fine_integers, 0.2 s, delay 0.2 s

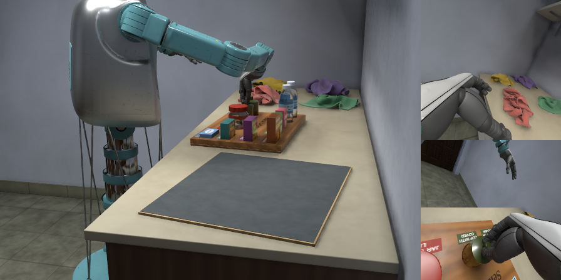R 502 10 102, -3 3 -100, 2 100 3, 6, tips 15 34 124, 25 55 126, 6 55 125. L 428 429 218, 71 -41 -57, -50 -87 0, 91, tips 15 6 124, 21 -99 125, 4 -100 125. Base. Camera -186 -1720 484, 28 92 -28, 95 -30 -2
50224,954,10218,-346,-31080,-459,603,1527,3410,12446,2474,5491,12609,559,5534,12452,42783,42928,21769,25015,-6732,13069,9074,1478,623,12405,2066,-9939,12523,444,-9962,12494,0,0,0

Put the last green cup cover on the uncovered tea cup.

50221,969,10231,-341,-31082,-462,767,1512,3295,12449,2462,5618,12621,560,5649,12465,42774,42911,21790,25015,-6733,13068,9055,1439,628,12402,2074,-9989,12511,441,-10029,12503,1,0,0
